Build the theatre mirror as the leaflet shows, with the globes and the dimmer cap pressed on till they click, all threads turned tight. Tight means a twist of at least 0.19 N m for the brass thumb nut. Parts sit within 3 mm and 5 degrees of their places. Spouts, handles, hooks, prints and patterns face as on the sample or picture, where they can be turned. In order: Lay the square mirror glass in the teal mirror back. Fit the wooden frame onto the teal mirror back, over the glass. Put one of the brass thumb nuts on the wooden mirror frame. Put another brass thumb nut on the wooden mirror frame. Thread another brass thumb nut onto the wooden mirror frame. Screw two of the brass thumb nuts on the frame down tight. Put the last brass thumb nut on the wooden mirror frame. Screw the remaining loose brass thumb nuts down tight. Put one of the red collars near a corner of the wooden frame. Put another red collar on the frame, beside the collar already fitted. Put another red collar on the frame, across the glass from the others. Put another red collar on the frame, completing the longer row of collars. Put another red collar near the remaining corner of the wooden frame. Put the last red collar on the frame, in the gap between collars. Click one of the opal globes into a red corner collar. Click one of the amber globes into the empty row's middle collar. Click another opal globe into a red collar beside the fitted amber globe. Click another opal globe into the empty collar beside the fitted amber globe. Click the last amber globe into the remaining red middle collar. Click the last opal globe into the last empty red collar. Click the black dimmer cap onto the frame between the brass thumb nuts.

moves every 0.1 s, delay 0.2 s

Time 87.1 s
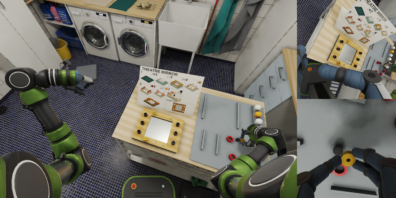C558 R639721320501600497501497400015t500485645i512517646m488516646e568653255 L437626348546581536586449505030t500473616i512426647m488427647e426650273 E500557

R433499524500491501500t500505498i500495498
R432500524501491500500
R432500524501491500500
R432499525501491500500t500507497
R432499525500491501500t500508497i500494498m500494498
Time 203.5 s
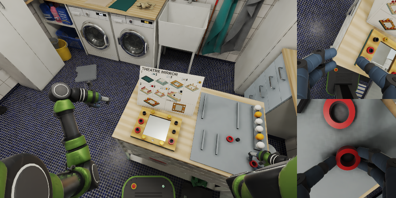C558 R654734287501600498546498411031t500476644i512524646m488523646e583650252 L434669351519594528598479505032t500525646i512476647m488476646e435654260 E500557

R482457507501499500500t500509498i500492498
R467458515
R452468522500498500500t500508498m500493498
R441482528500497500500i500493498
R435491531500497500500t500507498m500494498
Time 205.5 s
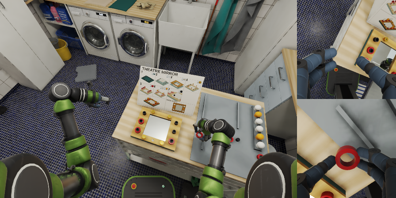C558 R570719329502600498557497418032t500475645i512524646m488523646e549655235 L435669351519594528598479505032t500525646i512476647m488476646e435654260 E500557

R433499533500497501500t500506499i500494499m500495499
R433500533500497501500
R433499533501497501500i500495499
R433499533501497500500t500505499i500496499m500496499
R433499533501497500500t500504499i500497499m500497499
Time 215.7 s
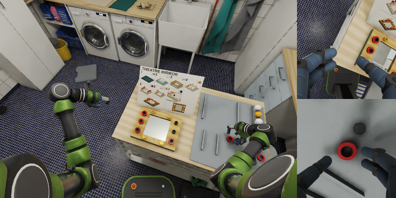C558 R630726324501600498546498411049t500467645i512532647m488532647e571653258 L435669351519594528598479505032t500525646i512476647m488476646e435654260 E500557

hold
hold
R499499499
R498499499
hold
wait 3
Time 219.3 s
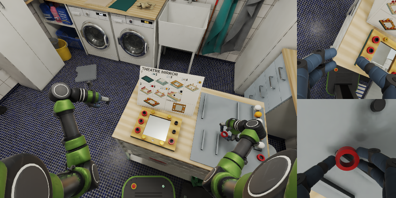C558 R613723330501600498546497411032t500475645i512524647m488524646e560655253 L435669351519594528598479505032t500525646i512476647m488476646e435654260 E500557

R431498519
R432498520
R431499519
R431498520
R431499519
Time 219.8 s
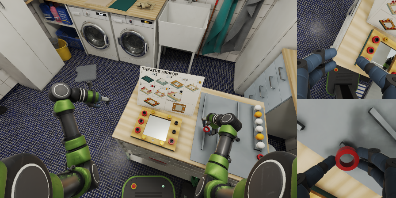C558 R586722338502600498546497411032t500475645i512524647m488524646e554655247 L435669351519594528598479505032t500525646i512476647m488476646e435654260 E500557

R432498520
R433499519
R435499519
R443501516
R456504512
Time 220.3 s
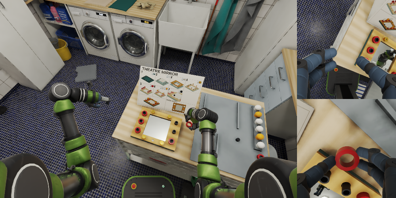C558 R559722346502600498546497411032t500475645i512524647m488524646e553655247 L435669351519594528598479505032t500525646i512476647m488476646e435654260 E500557

R472506507
R485504503
hold
hold
hold
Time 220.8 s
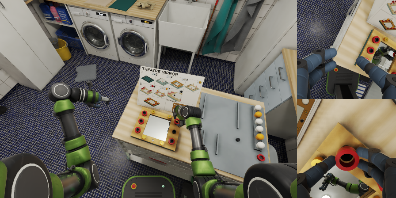C558 R544723350501600498546498411032t500475645i512524647m488524646e552655250 L435669351519594528598479505032t500525646i512476647m488476646e436654260 E500557

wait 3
R501499499
hold
hold
R502500499
R502501498
R502502498
R501503499
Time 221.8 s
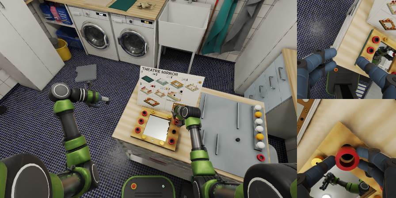C558 R544723350501600498546498411032t500475645i512524647m488524646e552655250 L435669351519594528598479505032t500525646i512476647m488476646e436654260 E500557

R501504500
R500503500
hold
R499501498
hold
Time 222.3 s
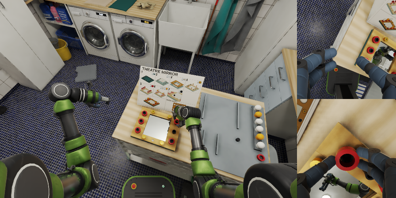C558 R545725350501600498546498411032t500475645i512524647m488524646e552655250 L435669351519594528598479505032t500525646i512476647m488476646e436654260 E500557

R501501497
hold
R502500499
R501501500
R500503500
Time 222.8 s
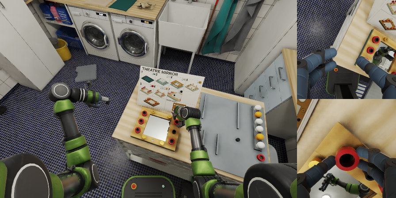C558 R545725350501600498546498411032t500475645i512524647m488524646e552655250 L435669351519594528598479505032t500525646i512476647m488476646e436654260 E500557

hold
hold
R500500499
hold
hold
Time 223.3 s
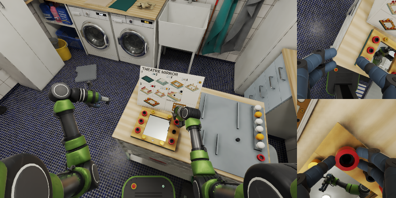C558 R545726350501600498546498411032t500475645i512524647m488524646e552655250 L435669351519594528598479505032t500525646i512476647m488476646e436654260 E500557

R500504499
R500507499
R500509499
R500509499
hold
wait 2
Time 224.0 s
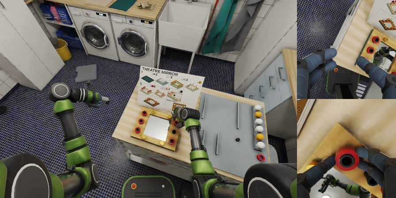C558 R545729350501600498546498411032t500475645i512524647m488524646e552655251 L435669351519594528598479505032t500525646i512476647m488476646e436654260 E500557

hold
Rt500503500i500496499m500498500
Rt500501500i500499500m500499500
Rt500499500i500501500m500501500
Rt500498500i500502500m500502500
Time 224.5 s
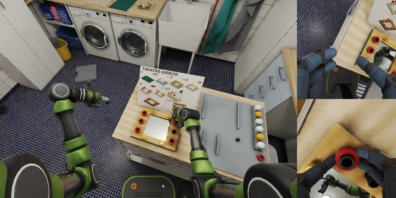C558 R545730350501600498546498411033t500474645i512524647m488524647e552655251 L435669351519594528598479505032t500525646i512476647m488476646e436654260 E500557

Rt500497500i500504500m500504500
Rt500496500i500505500m500505500
Rt500493500i500506500m500506500
Rt500493500
Rt500494500m500503500
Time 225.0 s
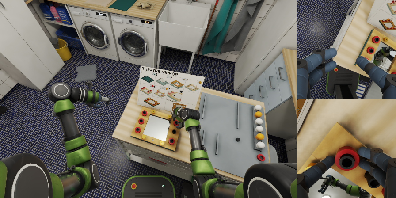C558 R545730350501600498546498411043t500470645i512529647m488529647e552655251 L435669351519594528598479505032t500525646i512476647m488476646e436654260 E500557

Rt500498500
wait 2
R501497499
R501488499t500501500
R503478498500501500500t500502500
R516471493500505500500
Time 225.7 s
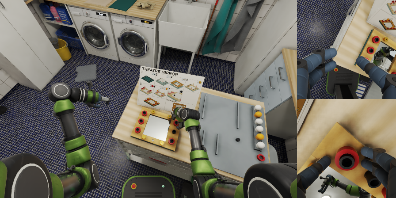C558 R545729350501600498546498411050t500465645i512532647m488532647e552655251 L435669351519594528598479505032t500525646i512476647m488476646e436654260 E500557

R531471486500510500500
R548478478500516500500
R559488473500519500500
R565495470500522500500
R567499469500522500500
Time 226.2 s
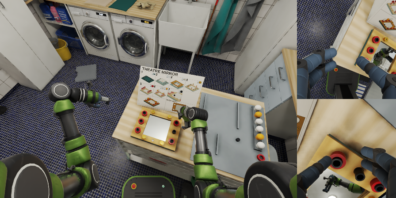C558 R557719345500600498533498406048t500467645i512532647m488532647e552655244 L435669351519594528598479505032t500525646i512476647m488476646e436654260 E500557

R568499469500522499500
R568499469500522499500
R568500469500523499500
R568500469500523499500
R568500469500523499500
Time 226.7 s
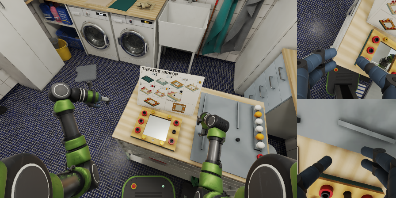C558 R584719333499600498503498400048t500467645i512532647m488532647e549655238 L435669351519594528598479505032t500525646i512476647m488476646e435654260 E500557

R568500469500522499500
R569500470499522499500
R569499470499522499500
R569499470499523499500
R568500469500523499500
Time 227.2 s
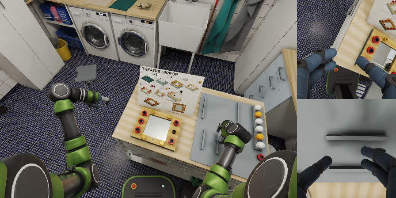C558 R610719322499600499473498404048t500467645i512532647m488532647e549655241 L435669351519594528598479505032t500525646i512476647m488476646e435654260 E500557

R569500469500523499500
R569500469500522499500
R569499469499522499500
R568499469499523500500
R568499469499523500500
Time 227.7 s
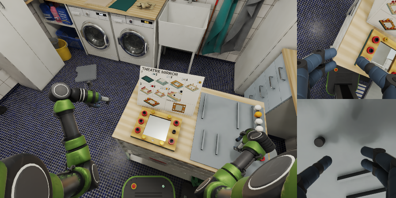C558 R635719311499600499447498415048t500467645i512532647m488532647e555655246 L435669351519594528598479505032t500525646i512476647m488476646e435654260 E500557

R567500469500522499500
R564504471500521499500
R557509474500519499500
R541516480500514499500
R524520487
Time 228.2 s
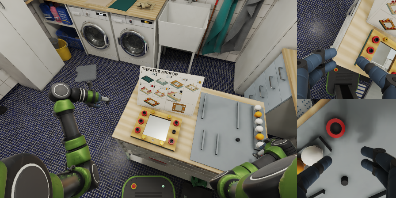C558 R663721298498600499423498437048t500467645i512532647m488532647e572653253 L434669351519594528598479505032t500525646i512476647m488476646e435654260 E500557

R510516494500504499500
hold
hold
R499500499
hold
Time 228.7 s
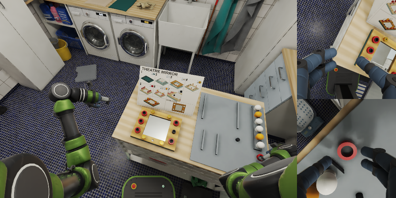C558 R670726296498600499418498443048t500467645i512532647m488532647e578651254 L434669351519594528598479505032t500525646i512476647m488476646e435654260 E500557

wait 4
R498499499
hold
hold
hold
R500507498
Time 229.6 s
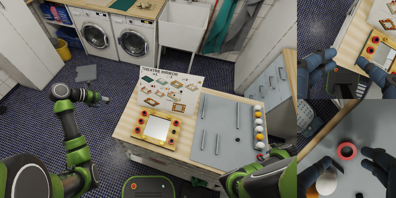C558 R669726296499600499418499443048t500467645i512532647m488532647e577651254 L435669351519594528598479505032t500525646i512476647m488476646e435654260 E500557

R501515498
R501521498
R501521499
R500515500
hold
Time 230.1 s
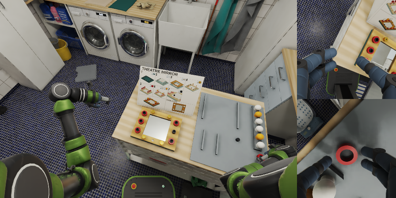C558 R670732295498600499418498443048t500467645i512532647m488532647e579651255 L434669351519594528598479505032t500525646i512476647m488476646e435654260 E500557

R499502499
hold
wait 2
Rt500504500i500495500m500496500
Rt500505500m500495500
Ri500495500m500495500
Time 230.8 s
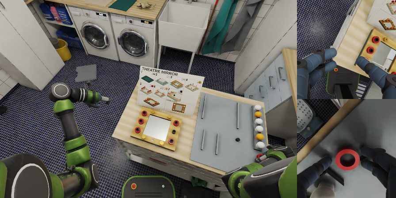C558 R670734295499600499418499443048t500467645i512532647m488532647e580651255 L435669351519594528598479505032t500525646i512476647m488476646e435654260 E500557

Rt500505500i500495500m500495500
Rt500503499i500497499m500498499
Rt500512496i500490497m500490497
Rt500503499i500497499m500497499
Rt500508499i500493499m500493499
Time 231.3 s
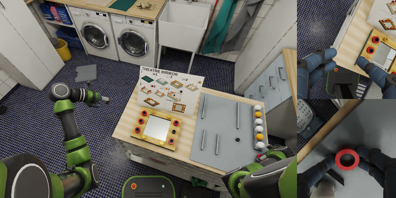C558 R670734295499600499418499443034t500474645i512525646m488525646e580651255 L434669351519594528598479505032t500525646i512476647m488476646e435654260 E500557

Rt500514496i500489497m500488497
Rt500516495i500487497m500487497
R499498499t500514496i500489497
R499488500t500511497i500491498m500489498
R496478500500499500500t500509498i500492498m500491498
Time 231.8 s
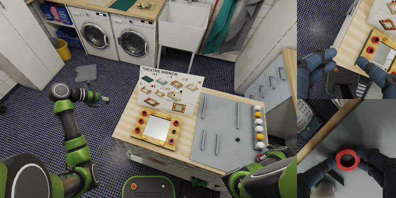C558 R670734295499600499418499443030t500476644i512522646m488524646e580651255 L434669351519594528598479505032t500525646i512476647m488476646e435654260 E500557

R483469504500495500500t500508498i500494498m500493498
R467467509500490500500t500506499i500495499m500494499
R451474514500484500500t500505499i500496499m500495499
R439484517500481500500t500504499i500497499m500496499
R433493519500479500500t500504499
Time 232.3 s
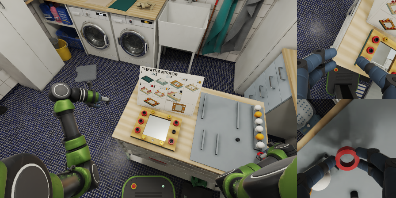C558 R662724298499600499423499436031t500475645i512522646m488524647e571653253 L434669351519594528598479505032t500525646i512476647m488476646e435654260 E500557

R430497520500478501500t500503499i500498499m500497499
R430498519500478501500i500498500
R430499520500478501500
R430499519500478500500t500505499i500496499m500495499
R430499520500478500500t500506499
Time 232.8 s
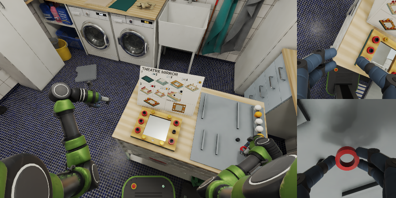C558 R635722306499600498445498416032t500475645i512523646m488524646e554655245 L435669351519594528598479505032t500525646i512476647m488476646e435654260 E500557

R430499519501478501500
R430499520501478501500
R429499520501478501500t500505499
R430499520500478501500t500504499i500497499m500496499
R430499520500478501500t500503499
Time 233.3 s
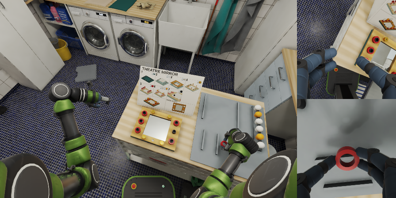C558 R608722314500600498472498404031t500475645i512523646m488524647e544655236 L435669351519594528598479505032t500525646i512476647m488476646e435654260 E500557

R431499520500478501500i500498499m500497499
R430499520501478501500t500503500i500498500
R430499520501478501500t500504499m500496499
R430499520501478501500t500505499i500496500m500495499
R430499520500478501500
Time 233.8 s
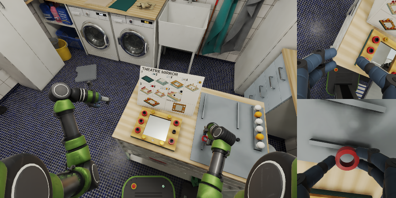C558 R580722323501600498503498400032t500475645i512523646m488524646e545654228 L435669351519594528598479505032t500525646i512476647m488476646e435654260 E500557

R430499520500478501500t500504499i500497499m500496499
R430499521500478501500t500503499i500498499m500497499
R433500520500479501500t500502500i500499500m500498500
R439501518501481501500t500501500
R452504514501485501500t500502500i500499500
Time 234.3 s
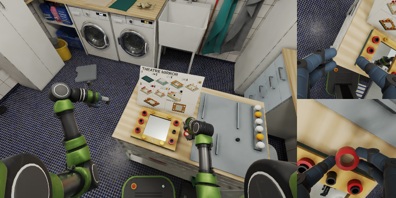C558 R553722331502600498532497405032t500475645i512523647m488524646e551654230 L435669352519594528598479505032t500525646i512476647m488476646e435654260 E500557

R465506510500489501500
R480505506500494501500
Rt500501499i500499499m500498499
Ri500500499
Rt500501500
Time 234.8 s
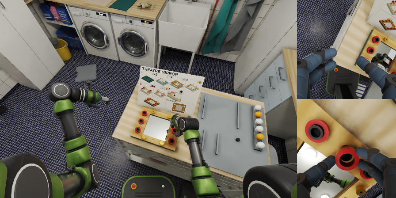C558 R539723335502600498546498411033t500474645i512523647m488524647e553655234 L435669351519594528598479505032t500525646i512476647m488476646e436654260 E500557

Rt500503500i500499500
Rt500506499i500496500m500496499
Rt500510497i500494498m500493498
Rt500507498i500495499m500494499
Rt500505499i500496499
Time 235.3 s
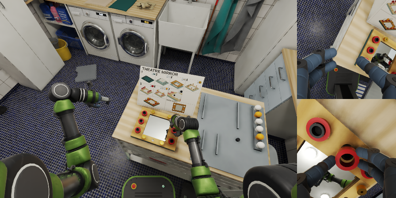C558 R539723335501600498546498411031t500475645i512523646m488524646e553655235 L435669351519594528598479505032t500525646i512476647m488476646e436654260 E500557

R501500500t500504499i500497499m500496499
Rt500503499m500496499
Rt500502500i500498500
Ri500499500m500497500
Ri500498500m500497499
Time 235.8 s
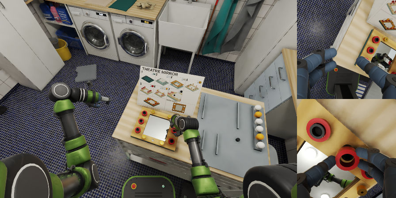C558 R539724335501600498546498411032t500475645i512523646m488524646e553655235 L435669351519594528598479505032t500525646i512476647m488476646e436654260 E500557

Rt500503499
Ri500499500
Rt500502500m500498500
R501500498
R501501497t500502500
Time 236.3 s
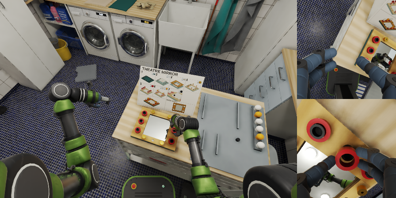C558 R539724335501600498546498411032t500475645i512523647m488524646e553655235 L435669351519594528598479505032t500525646i512476647m488476646e436654260 E500557

hold
R501502498
R501502500
R500502500t500501500
Ri500499500m500498500
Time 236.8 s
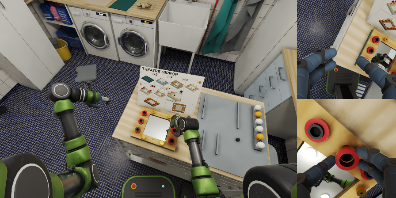C558 R539724335501600498546498411033t500474646i512523647m488524647e553655235 L435669351519594528598479505032t500525646i512476647m488476646e436654260 E500557

R499501498
R500500498
R501500498t500502499
R502500499m500499499
R502501499
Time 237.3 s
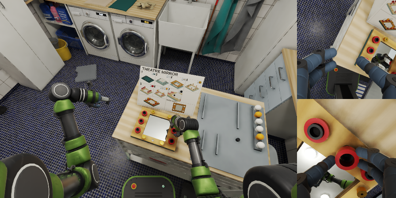C558 R539725335501600498546498411033t500474646i512523647m488524647e553655235 L435669351519594528598479505032t500525646i512476647m488476646e436654260 E500557

R501503499
R500503499
Rt500501500i500500499
hold
Rm500498500
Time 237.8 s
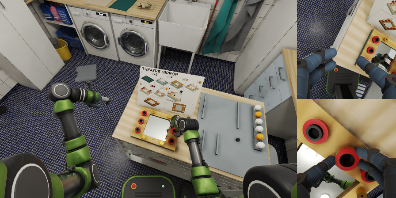C558 R539726335501600498546498411033t500474646i512523647m488525647e553655235 L435669351519594528598479505032t500525646i512476647m488476646e436654260 E500557

Rt500503499i500498500m500497500
Rt500505498i500497500m500496499
hold
R500502499t500504499
R500506499
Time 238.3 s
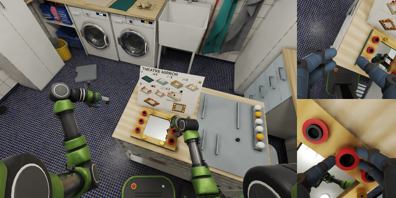C558 R539726335501600498546498411032t500475645i512523647m488524647e553655235 L435669351519594528598479505032t500525646i512476647m488476646e436654260 E500557

R500509499
R500509499
R500507499
hold
hold
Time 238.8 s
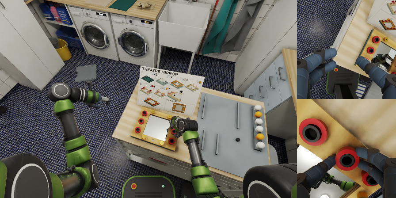C558 R539729335501600498546498411032t500475645i512523647m488524646e553655235 L435669351519594528598479505032t500525646i512476647m488476646e436654260 E500557

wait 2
Rt500502500i500499500m500498500
Rt500501500i500499500m500499500
Rt500499500i500502500m500502500
Rt500497500i500503500m500503500
Rt500496500i500505500m500504500
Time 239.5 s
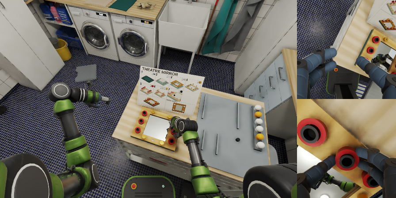C558 R539729335501600498546498411033t500474645i512523647m488525647e553655235 L435669351519594528598479505032t500525646i512476647m488476646e436654260 E500557

Rt500492500i500509500m500507500
Rt500494500
hold
hold
hold
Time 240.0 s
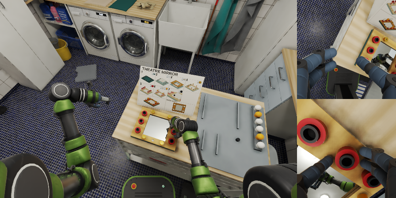C558 R539729334501600498546498411047t500467645i512531647m488531647e553655235 L435669351519594528598479505032t500525646i512476647m488476646e436654260 E500557

hold
R500499500
R501493500
R501484499
R509474498
R523467495
R540469493500501500500
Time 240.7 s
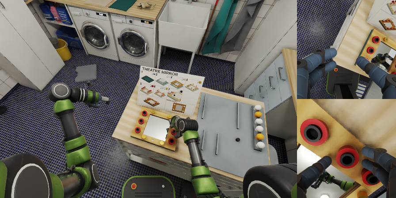C558 R540726334501600498546498411050t500466645i512533647m488533647e553655234 L435669351519594528598479505032t500525646i512476647m488476646e436654260 E500557

R554478490
R563488488500502500500
R568494487500502500500
R570496488501502500500
R570497488501502500500
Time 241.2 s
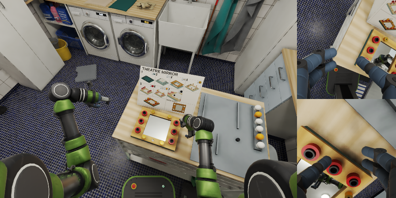C558 R560717331500600498544498410050t500466645i512533647m488533647e550655232 L435669351519594528598479505032t500525646i512476647m488476646e436654260 E500557

R570497488
R570497487500502499500
R571497487500502499500
R571497487
R571497487500502500500
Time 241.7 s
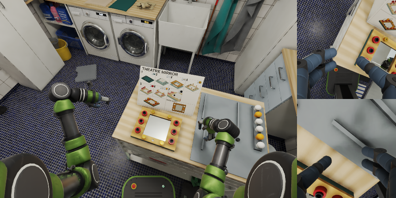C558 R587716327500600499542499409050t500466645i512533647m488533647e549655238 L435669351519594528598479505032t500525646i512476647m488476646e435654260 E500557

R570497487500502500500
R570497488500503500500
R570497488
R570497488500502499500
R571497487500502499500
